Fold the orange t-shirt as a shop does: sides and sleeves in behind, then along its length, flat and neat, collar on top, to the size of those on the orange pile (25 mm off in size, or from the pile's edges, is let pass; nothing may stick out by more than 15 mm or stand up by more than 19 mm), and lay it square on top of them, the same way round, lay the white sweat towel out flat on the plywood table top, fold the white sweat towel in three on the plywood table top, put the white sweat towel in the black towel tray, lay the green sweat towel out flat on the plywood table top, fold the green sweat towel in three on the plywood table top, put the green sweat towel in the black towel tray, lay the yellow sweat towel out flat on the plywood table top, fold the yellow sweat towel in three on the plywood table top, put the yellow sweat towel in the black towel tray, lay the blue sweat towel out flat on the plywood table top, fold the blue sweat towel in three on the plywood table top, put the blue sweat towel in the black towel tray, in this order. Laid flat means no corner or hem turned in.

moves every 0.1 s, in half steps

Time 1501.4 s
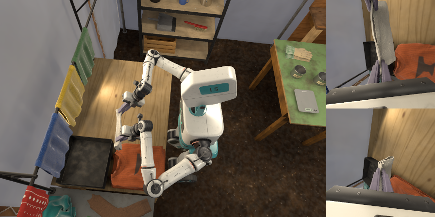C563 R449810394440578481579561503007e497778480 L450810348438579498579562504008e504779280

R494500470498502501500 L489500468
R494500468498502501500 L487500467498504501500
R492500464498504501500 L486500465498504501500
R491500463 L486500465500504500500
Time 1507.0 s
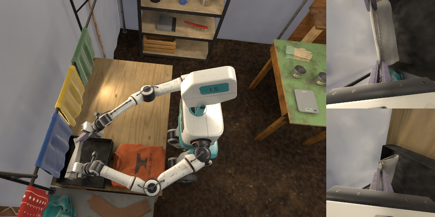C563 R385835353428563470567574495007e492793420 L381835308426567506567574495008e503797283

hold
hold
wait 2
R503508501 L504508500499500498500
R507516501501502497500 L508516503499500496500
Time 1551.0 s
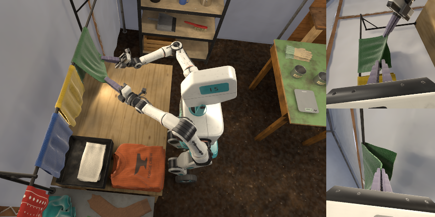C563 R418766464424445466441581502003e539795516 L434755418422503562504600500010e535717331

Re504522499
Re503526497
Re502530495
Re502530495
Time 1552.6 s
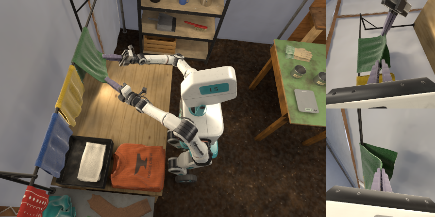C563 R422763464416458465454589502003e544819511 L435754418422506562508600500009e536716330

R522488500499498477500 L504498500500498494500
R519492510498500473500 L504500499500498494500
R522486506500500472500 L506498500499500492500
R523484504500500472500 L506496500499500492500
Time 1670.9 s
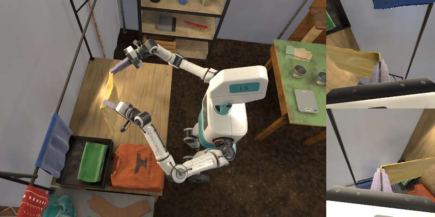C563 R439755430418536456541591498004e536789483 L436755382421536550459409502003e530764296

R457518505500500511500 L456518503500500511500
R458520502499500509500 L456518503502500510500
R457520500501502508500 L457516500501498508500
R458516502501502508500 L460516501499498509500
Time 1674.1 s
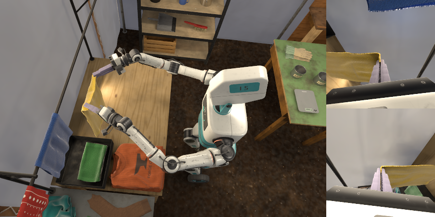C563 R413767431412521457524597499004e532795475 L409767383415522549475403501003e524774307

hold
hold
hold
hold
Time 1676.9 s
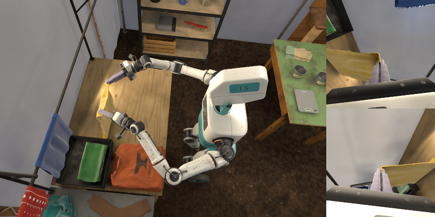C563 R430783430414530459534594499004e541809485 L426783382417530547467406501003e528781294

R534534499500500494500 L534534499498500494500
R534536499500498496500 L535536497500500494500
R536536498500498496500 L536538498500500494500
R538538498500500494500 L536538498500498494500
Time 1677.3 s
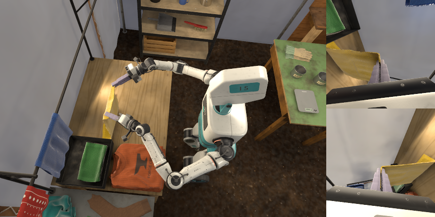C563 R438791430416533458537593499004e546814490 L434791382418533547463407502003e530784289

R538538498500500494500 L538538498500498494500
R538538498500500494500 L540540497500500494500
R539540499500500494500 L540540499500500494500
R540540499500500494500 L540542499499500492500
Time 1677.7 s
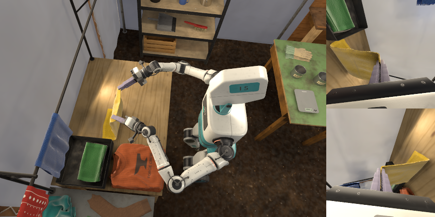C563 R446800430417537458541591499004e552819493 L443800381419537546459409501003e533788285

R540542499501500491500 L540542499499500492500
R540542499501500491500 L540542497499500492500
R542542498500500494500 L540542499499500492500
R542542498500500494500 L543544500499500492500
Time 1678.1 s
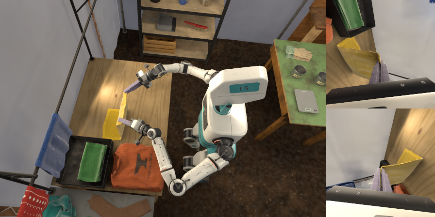C563 R455809430419541459546589498004e558823497 L452809381421541546454411502003e535791282

R542542498499500492500 L542544498499500492500
R542542498501500491500 L542544496499500492500
R542544498501500493500 L542542498499500492500
R542544498500500494500 L544544497499498492500e509508490
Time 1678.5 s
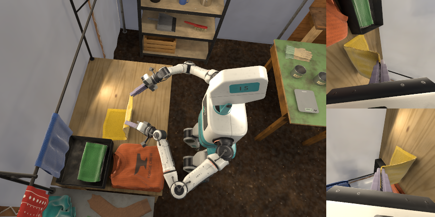C563 R465818429421545459550586498004e566826500 L461818380423546545450414502003e537795279

R542544498499500492500 L543544500499498492500
R542542498501500491500e533502519 L543544500499500492500
R542542498501500491500 L542544498499500492500
R542544498500498494500 L542542496499500492500
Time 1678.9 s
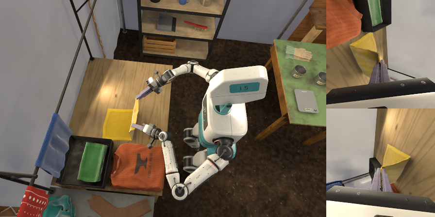C563 R474827429424550459555583498004e573828504 L470827380426550544445416502003e539798278

R542544498500498494500 L542544498499500492500
R542542498501500491500 L543542500499500492500
R540542499500500489500 L540542499498500490500
R540542497498500490500 L540542497500500489500
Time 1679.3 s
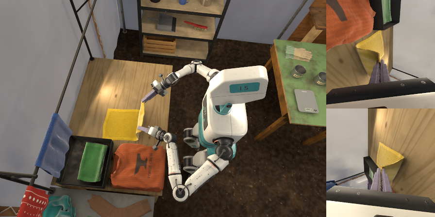C563 R483837429427554459560580498004e581829506 L480837380429555544440420503003e541802276

R540542497499500492500 L538542498500498489500
R538540498501500491500 L538542498498498490500
R537540500500500489500e524496512 L539540499498500490500
R537540500500500489500e524494512 L539540499498500490500
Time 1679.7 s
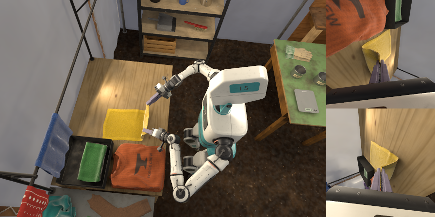C563 R491846428431559458565576497004e587830508 L488846379432560543435424503003e543806276

R536540498501500491500e525496509 L536540498498500490500
R535538497501500491500 L534538499499500492500
R536538498501500491500 L533538497499500492500
R534536499499500492500 L533536497501500491500
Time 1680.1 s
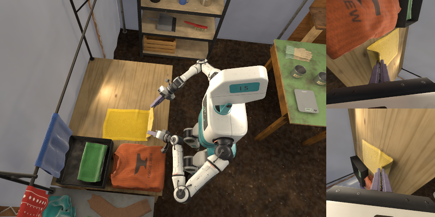C563 R499854428434563459570571498004e593829510 L496854379436564542430428504003e545809275

R532534500499500492500 L534534499501500491500
R532534498501500493500 L534534499499500492500
R532532498501500493500 L532532500499498492500
R532530498501500491500 L530530499498498490500
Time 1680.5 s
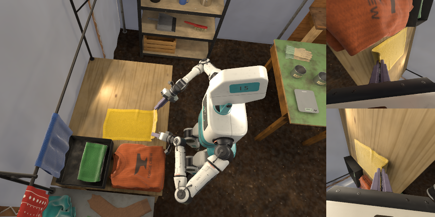C563 R506861428438567459574567498004e598829510 L503861379440568542426432503003e547813275

R530528499500500489500 L530530499498500490500
R530528499500500489500e509492507 L530528499498500490500e501502502
R528526500500500489500 L528526500497500488500
R526526500500500489500 L525524498497500488500
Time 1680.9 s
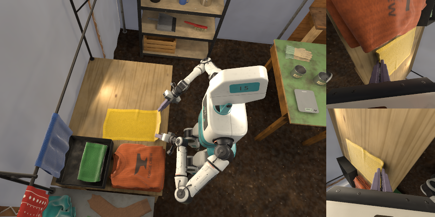C563 R513867427443571459579562497004e600828511 L509867379445573541422438504003e547814276

R525524498498502490500 L525524498498500490500
R523522499499502492500 L525522498499498492500
R522518500501500493500 L521520498499498492500
R513512499 L513512499
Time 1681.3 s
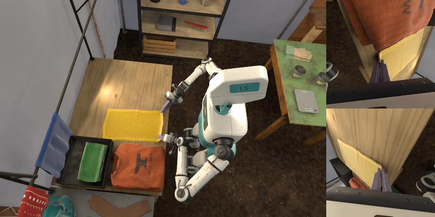C563 R518872427447574459582557497004e603828511 L514872378449576539418443504003e547816276

hold
R502500499499500498500
hold
hold
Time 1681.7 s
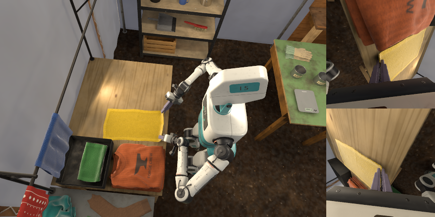C563 R518872427448575459583556497004e603828511 L515873378450577539417444504003e547817277

R494498500499500503512 L503498501502500499513
R491496499 L505496502
hold
R497498499 L501498502
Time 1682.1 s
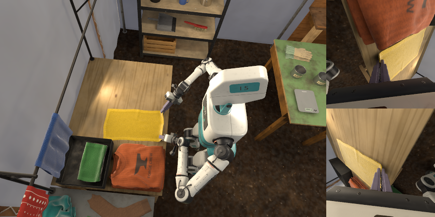C563 R517872427447574459582557496008e602828511 L515872378450577540417444503003e548817276

hold
hold
hold
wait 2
R509496501500500496505 L508498499498500494505
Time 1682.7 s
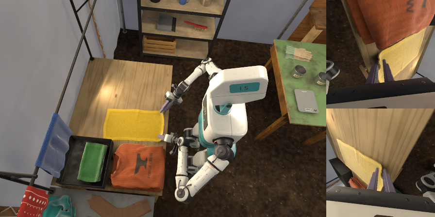C563 R517872427447574459582557496016e602828511 L515872379450577540417444503016e547817277

R517494500502500488511 L514494498496498491511
R520492501505502485500 L519490499493496488500
R519490499504502483511 L519488499492496486514
R519488499507504480500 L519486499493498481500
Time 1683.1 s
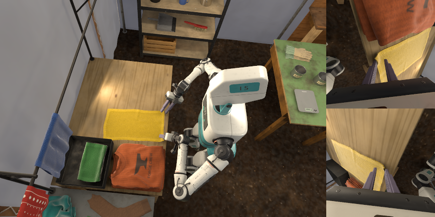C563 R521870427454580461588548497030e599828511 L519870378456582536413452504030e544815279

R517484500511504478504 L517486500493498477504
R515482500512504476500 L513484499491496478500
R513484501512504476503 L512482497491498478504
R509484501510504477500 L510482498491498478500
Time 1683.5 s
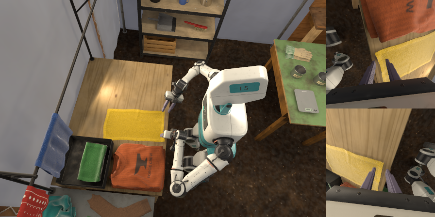C563 R524866427468590469594533497037e586832506 L522866378470591530406467505038e539811283

R507482501509504479503 L508482499494498479500
R505484502508504482500 L504486499495498483500
R503488501507502486500 L501488497495498487500
R500492500505500491500 L502492499497498493500
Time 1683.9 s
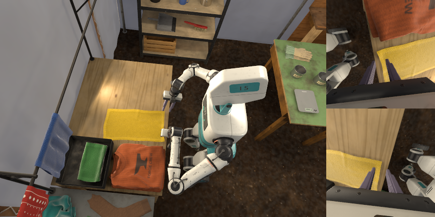C563 R526863427480595475598520496040e575833501 L523863378482595525402480504038e536807286

R500498500 L500496500499500498503
L500500500500500500500
hold
hold
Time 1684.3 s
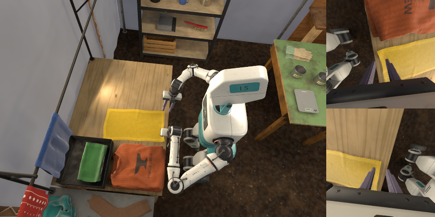C563 R526863427481595476598519497040e574833500 L523863378483595525402481504040e535807286

hold
hold
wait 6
R493504499506502498500 L497504499495500498500
R486508497509504494500 L495508498490500496497
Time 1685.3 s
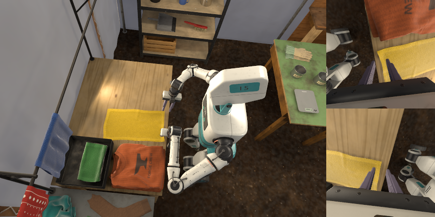C563 R526863427481595477598519496040e573833499 L523863378483595524402481504041e535807287

R483512494512504493500e458500472 L490514497486500493500
R483516494516506491497e451490475 L490516496484502493500
R483520494518506491500e450482477 L492518497484502492500
R486522497517506489500e454480478 L492522497482500492500
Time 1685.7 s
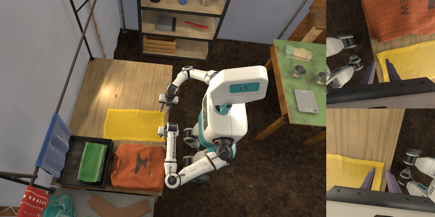C563 R521867426487599489599512494037e563832493 L521866377489599512401488507038e531806294

R489524500514504492500e468490480 L493526499484500493500
R494526500511504496500 L491526499488500496500
R496526500509502496500 L493528499490500497500
R496526500507500497500 L496526501493500499500
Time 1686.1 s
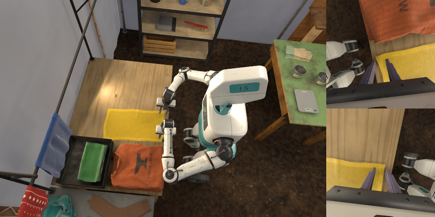C563 R520872426492600499599508492037e558831489 L520872376493600502401493508038e529808300

R497524499 L498524501
R500520500 L500518500
R500510500500500500500 L500510500
L500504500
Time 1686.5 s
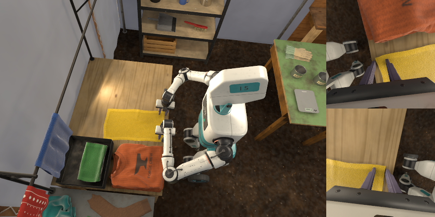C563 R519876426493600501599507493037e558832488 L520876377493600501401493508038e529809301

hold
hold
R500502500500500500497 L500502500500500500497
hold
hold
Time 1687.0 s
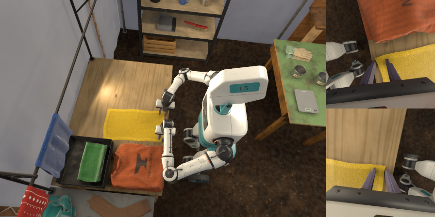C563 R519876426492600501599508493034e558832488 L520876377493600501401493508038e529809301

R502502499499500498497
L500502500500500500497
L500502500499500498497
hold
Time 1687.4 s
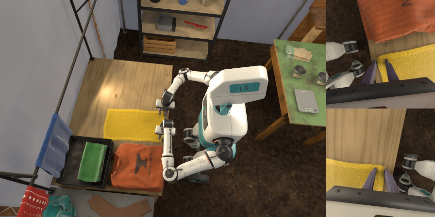C563 R519876426493600501599507492032e558832488 L519876377493600501401493508032e529809301

hold
R500502500500500500497 L500502500500500500497
R498502501
R496502501499500498497 L497504499500500500497
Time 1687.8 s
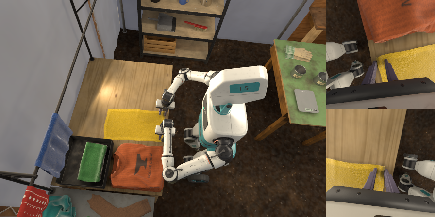C563 R519876426492600501599508492026e558832488 L519876377493600501401493508026e529809301

L496504500
R496504500500500500497 L496504500499500498497
R494504500 L496504500
R494504500500500500497 L496504500500500500497
